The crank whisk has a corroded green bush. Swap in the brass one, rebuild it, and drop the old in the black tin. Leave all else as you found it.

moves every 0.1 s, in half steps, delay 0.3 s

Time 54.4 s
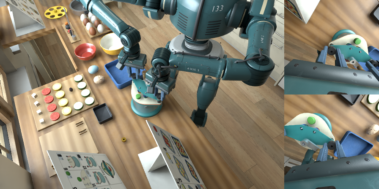C553 R488681411500600499402501519026e438605464 L514681381500600500416500554027e588624367

R500500500500606500500 L500500500500606500500
R499500498500616500500 L500498500500616500500
R499500498500616500500e503492500 L500500500500616500500e499502498
R500500500500616500500 L500500500500616500500
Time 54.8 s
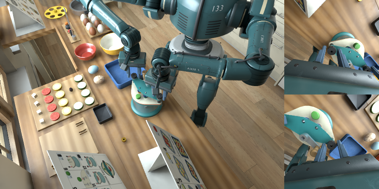C553 R488681411500600500402500519036e438605464 L514681381500600500416500554036e588624367

R502498499500616500500 L500500500500616500500
R500500500500616500500e505492496 L500500500500616500500e500500500
R500500500500616500500 L499500498500616500500
R501500502500602500488 L500500500500602500488
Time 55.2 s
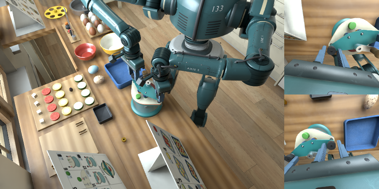C553 R488681411500600500439500579036e438604464 L515680381500600500474500596036e588624367

R500500500500524500500e502496499 L500500500500524500500
R500500500500438500500 L500500500500438500500
R498500501500392500500 L500500500500392500500e503494500
R498500501500384500500e498508501 L500500500500384500500
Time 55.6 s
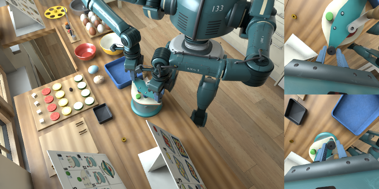C553 R488681411500600500519500598028e438602463 L514681381500600500554500584027e588625367

R498500501500384500500 L501500502500384500500
R498500501500384500500 L501500502500382500500
R498500501500384500500e498506501 L501500502500382500500
R498500501500382500500 L501500502502384499500e500496500
